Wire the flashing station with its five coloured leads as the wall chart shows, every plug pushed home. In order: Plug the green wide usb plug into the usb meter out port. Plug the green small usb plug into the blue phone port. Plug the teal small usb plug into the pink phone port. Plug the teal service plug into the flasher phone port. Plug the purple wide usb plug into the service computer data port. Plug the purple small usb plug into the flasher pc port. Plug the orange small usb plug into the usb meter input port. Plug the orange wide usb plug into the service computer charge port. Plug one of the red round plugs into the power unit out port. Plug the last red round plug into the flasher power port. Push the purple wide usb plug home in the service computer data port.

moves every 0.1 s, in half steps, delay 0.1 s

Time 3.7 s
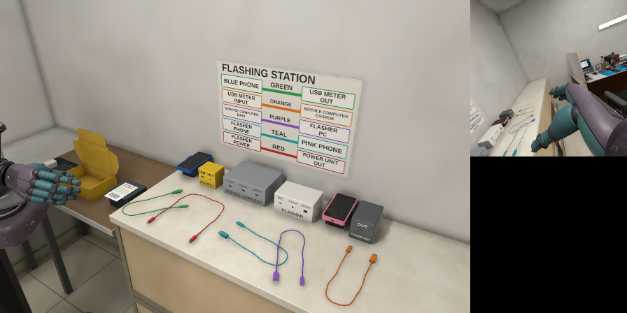C528 R402608426581542540554473420096t515488623i521606624m504606625r487607622l472604602e303552489

hold
B501498503
B503492510
R501500498 B506483521
B510475531
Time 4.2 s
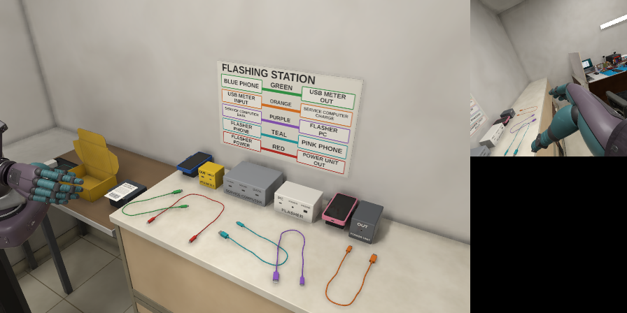C528 R404608427580542542555473421096t515488623i521606624m504606625r487607622l472604602e304552488

B514467541
B517461550
B519455558
B522450565
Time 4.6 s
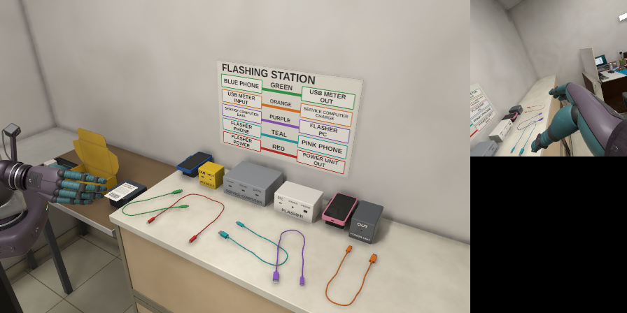C528 R417608427574542552565473429096t515488623i521606624m504606625r487607622l472604602e309552476

B524445570
B526442575
B527440578
B528439579
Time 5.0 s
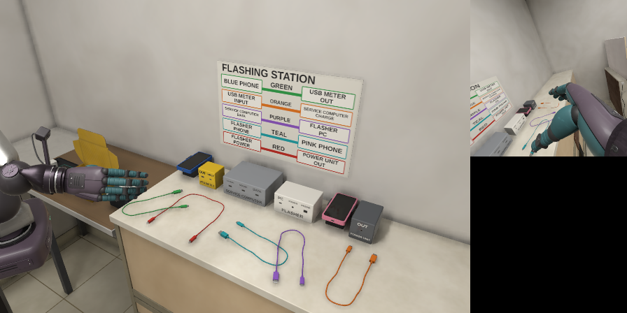C528 R435608431563542565577473443096t515488623i521606624m504606625r487607622l472604602e321552457

B528439579
B527440578
B526442576
B525445571
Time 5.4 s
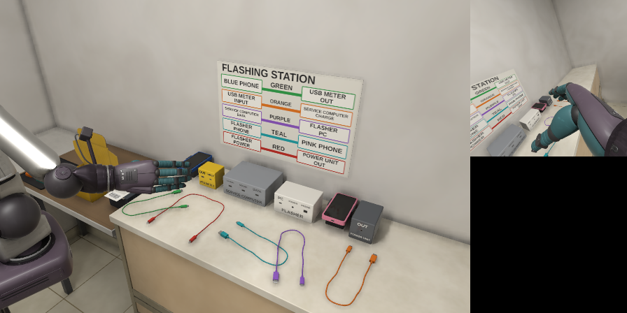C528 R459608442544542579590473465096t515488623i521606624m504606625r487607622l472604602e340552438

B523449566
B520454559
B517460552
B514466543
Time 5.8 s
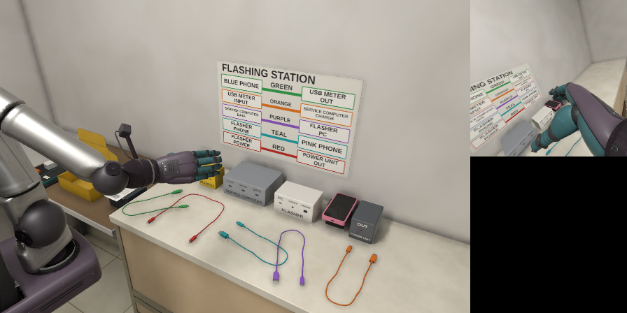C528 R475608454527542586595473483096t515488623i521606624m504606625r487607622l472604602e359552427

B510474533
B507482523
B504490513
hold
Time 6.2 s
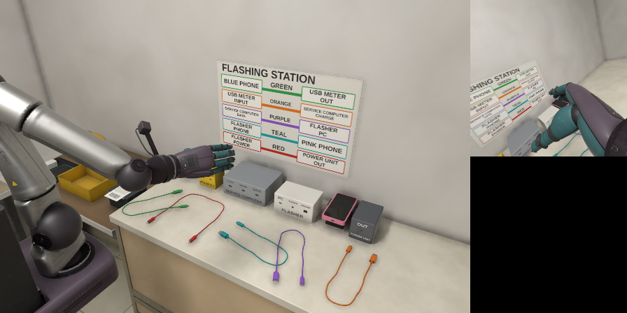C528 R481608460519542589596473492096t515488623i521606624m504606625r487607622l472604602e370552422

hold
hold
hold
hold
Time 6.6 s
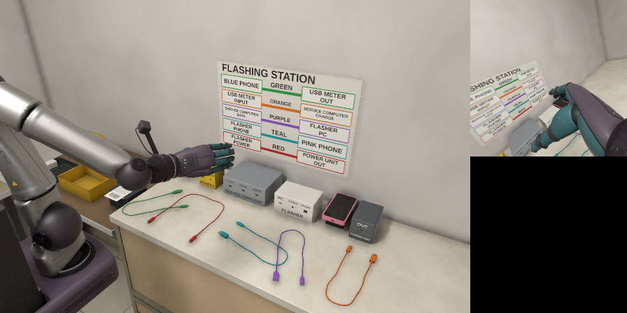C528 R481608461519542589596473492096t515488623i521606624m504606625r487607622l472604602e370552422

hold
R501494498
R501484498e500484500
R501470498e500470500
R500456500e500456500
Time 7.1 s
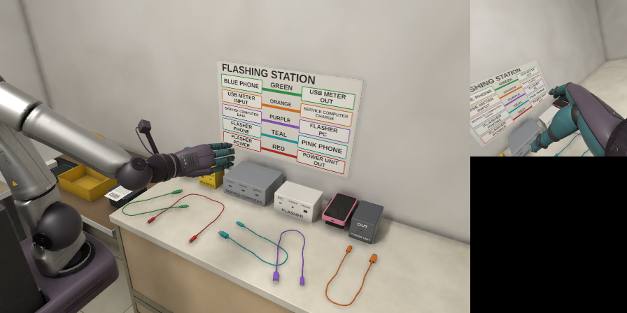C528 R481607460519542589596473492096t515488623i521606624m504606625r487607622l472604602e370551422

R500446500e496452501
R500438500e494450500
R501438498e494448500
R501442498e498448499
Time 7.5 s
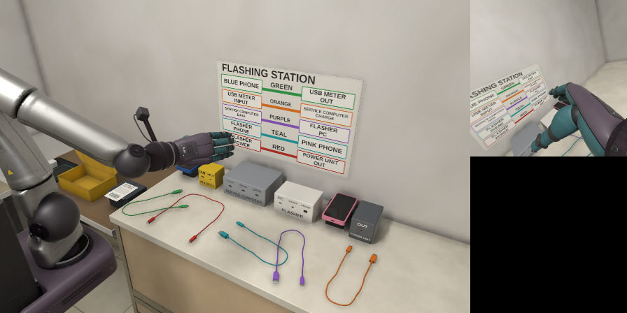C528 R481599461519542589596473492096t515488623i521606624m504606625r487607622l472604602e369544422

R501446498e500448500
R500450500e502448501
R500450500e502448501
R500448500e500448500
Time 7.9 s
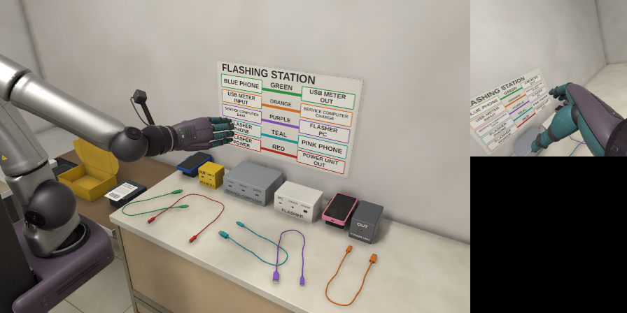C528 R481590460519542588596473492096t515488623i521606624m504606625r487607622l472604602e369535422

R501450498e502448501
R501450498e502448501
R501450498e502448499
R501448498e500448500
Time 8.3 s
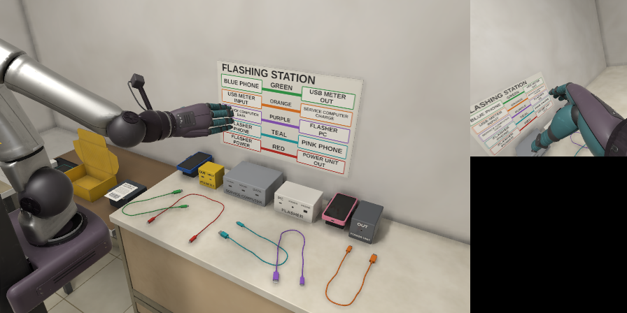C528 R481580460519542588596473492096t515488623i521606624m504606625r487607622l472604602e369526422

R501448498e502448501
R500448500e500448500
R500448500e500448500
R500450500e502448499
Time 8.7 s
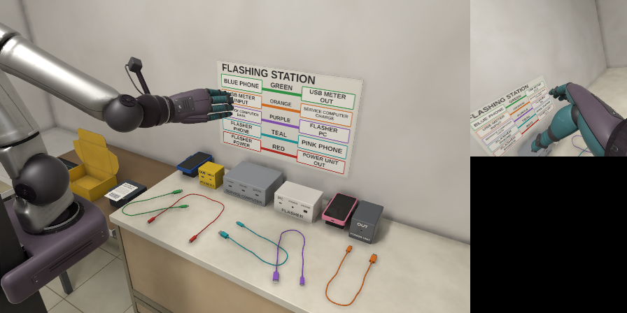C528 R481572460519542589596473492096t515488623i521606624m504606625r487607622l472604602e369517422

R501456498e507446498
R501470498e511454499
R502484499
hold
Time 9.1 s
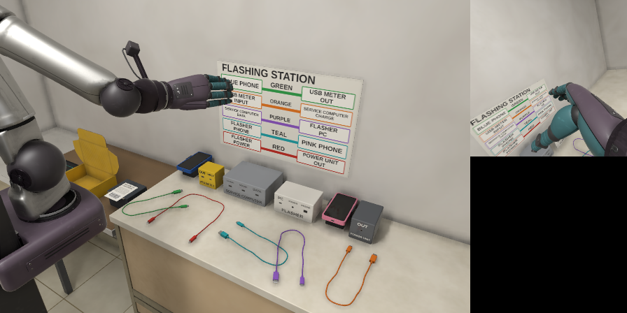C528 R481564460519542588596473492096t515488623i521606624m504606625r487607622l472604602e370508422

hold
hold
hold
Rm500499500
Ri498500500m500485500r500492501l500499501
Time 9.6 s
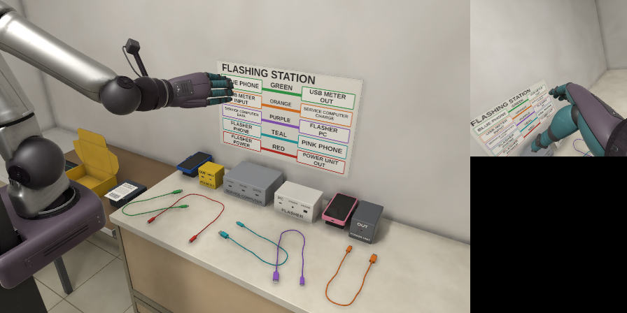C528 R481563460519542589596473492096t515488623i521606624m504606625r487607622l472604602e370507422

Ri496500500m500453485r500462496l502480507
Ri495500500m501444465r502437471l505448499
Rm502456453r502445450l507437472
Ri498500500m502481463r502471451l505457452
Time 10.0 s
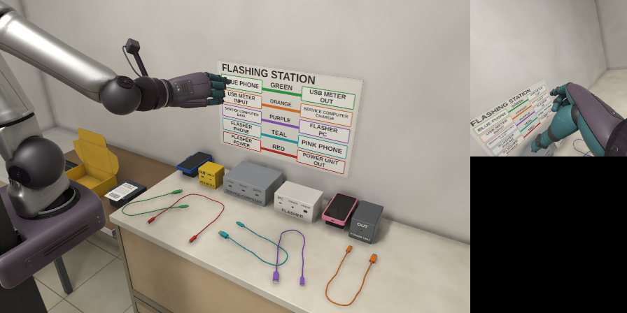C528 R481563460519542589596473492077t515488623i517605624m505554602r488555608l475568608e370507422

Rr501494471
Rl500500480
Rm500500498r501501497
Rl501500498
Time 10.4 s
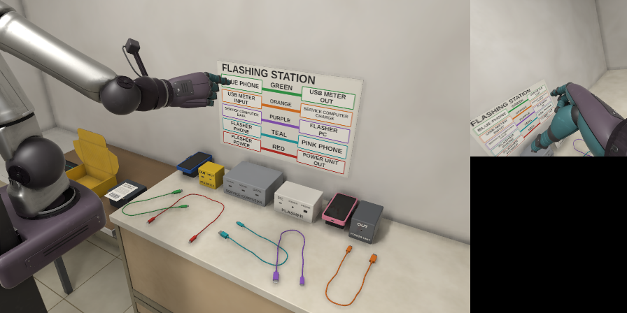C528 R481563460519542589596473492072t515488623i516605624m506544575r490540567l478539561e370507422

R503502503499500502500r500501499
R510510509500502506500
R520518518501502513500
R530528527500504521500
R539538538499504525500
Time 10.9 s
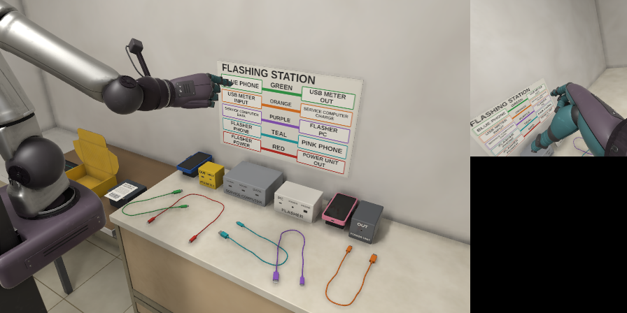C528 R482565462519543588597476491072t515488623i516605624m506544574r490541566l479539560e372506422

R544548550498506531500
R547560563497508534500
R548568575496510538500
R544578589495512540500
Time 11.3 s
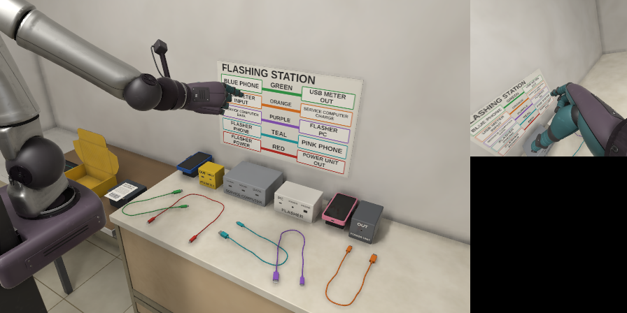C528 R488571468514546588599490489072t515488623i516605624m506544574r490541566l479539560e382505420

R538588602493516542500
R529598614490518543500e608510521
R518606623488522542500
R503614632486524542500
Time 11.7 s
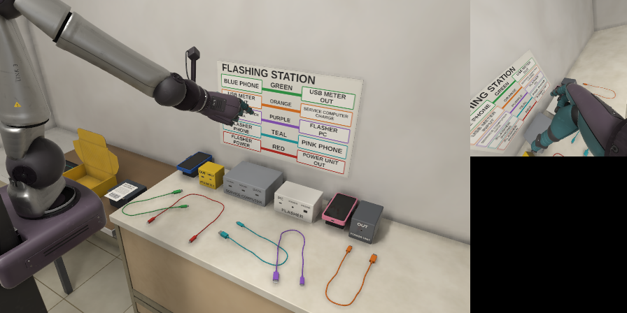C528 R496587486508552585597516481072t515488623i516605624m506544574r490541566l479539560e399505420

R485620637483526539500
R466624640482528536500e606544581
R445626638479530532500e598554595
R425626631478532527500e587564607
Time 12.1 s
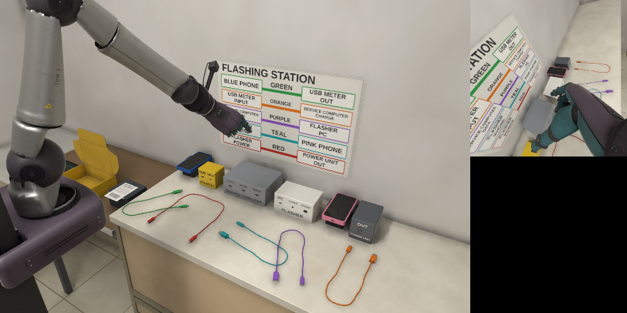C528 R495608509506561579587536465072t515488623i516605624m506544574r490541566l479539560e419510430

R407626620475532522500e572572615
R390622607474534518500e557580624
R378616591473534513500e542586628
R368610574471534509500e525592627
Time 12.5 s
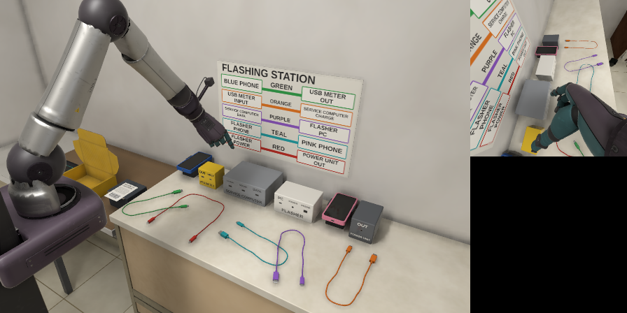C528 R481630530510572568572542445072t515488623i516605624m506544574r490541566l479539560e432522449

R362602555470532502500e509596625
R361592538471530498500e494598619
R363580524472528494500e482596609
R369570510474526491500e475594599
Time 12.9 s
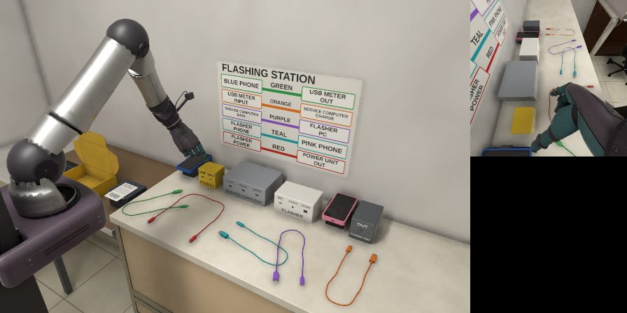C528 R461647540518582554560535428072t515488623i516605624m506544574r490541566l479539560e435537470

R378560500474522489500e467590589
R389550490477520487500e464582577
R402542486479516486500e464574565
R415532483483514487500e465564553
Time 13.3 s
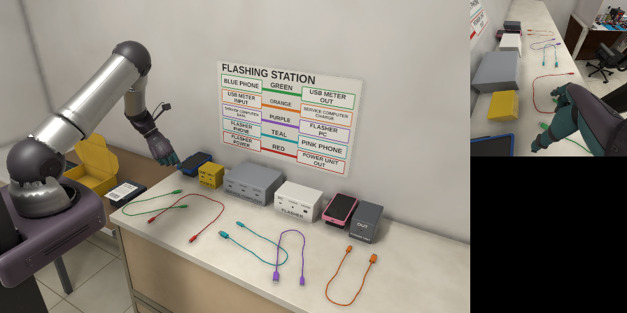C528 R437660542531589535548517414072t515488623i516605624m506544574r490541566l479539560e430552486

R433526481487510488500e467556543
R447518483488508490500e473544532
R462512486492506492500e480532521
R477506492e488520513
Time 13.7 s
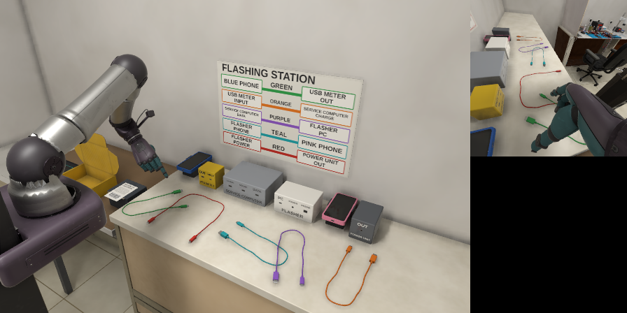C528 R426665539539589525543507410072t515488623i516605624m506544574r490541566l479539560e424562493

hold
hold
R501498496
hold
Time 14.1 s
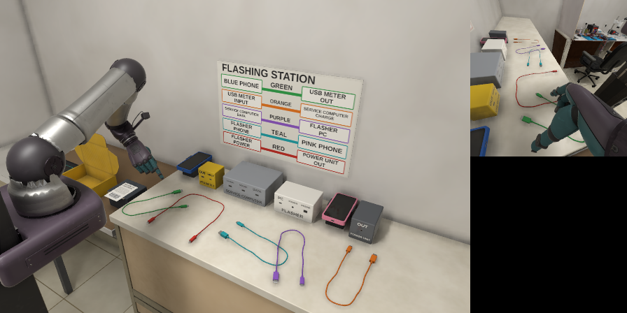C528 R422666538542588522541503409072t515488623i516605624m506544574r490541566l479539560e423564495

hold
hold
hold
R502498494
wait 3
R502502499t500502501i500498501
R504508501t500512501i499489501
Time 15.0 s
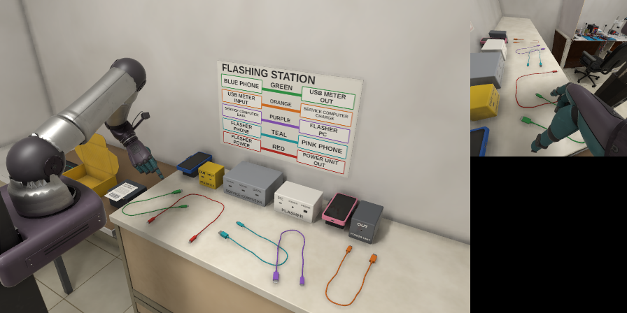C528 R422666538542588522542503409072t515488623i516605624m506544574r490541566l479539560e423564495

R507520504
R509530505t500513501i500487499
R511536507500500500500i500487490
R512540510t500503498i501486484
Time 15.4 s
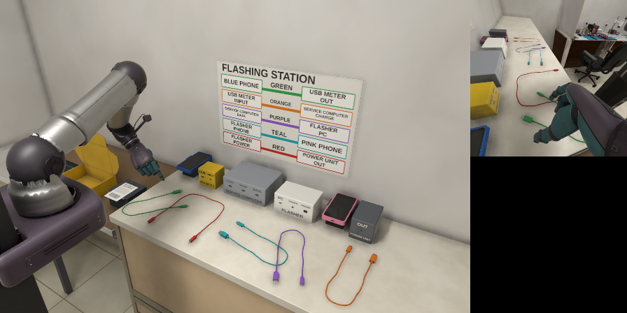C528 R423669538542588522542503409053t515501626i515593625m506544574r490541566l479539560e423566496

R514540510t500506493i501489484
R514542510t500510486i501491491
R514540510500500500500t500511483i501490497
R514542510t501510487i502488500
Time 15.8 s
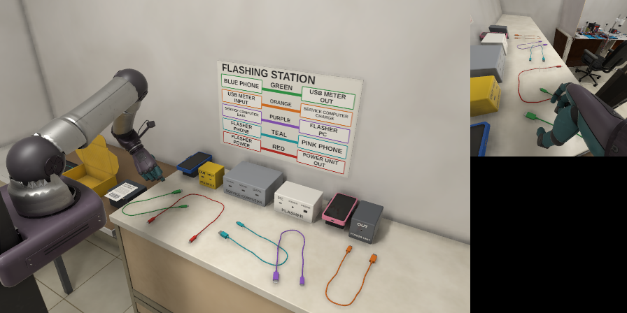C528 R426677541542588521541502409033t516511616i516575608m506544574r490541566l479539560e422572498

R514542510t501511494i501488500
R514542508t501511498i500495500
R512540508t501511500i500495500
R512536508500500500500
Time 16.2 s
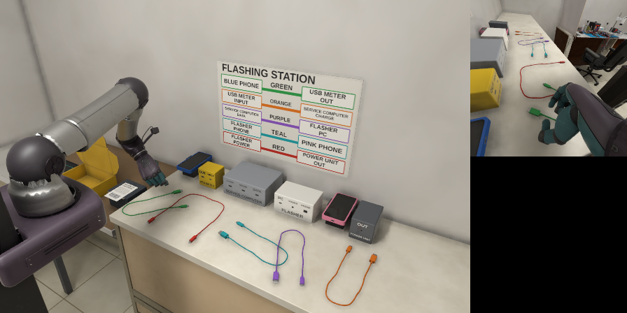C528 R428685543542588521541502409015t517524607i518564608m506544574r490541566l479539560e421579499

R511528507t501507500
R507520504t500499499i501495498m500500499r500500499l500500499
R504510501t500500499i500499500m500500501r500499500
R502504499t500501500m500500501
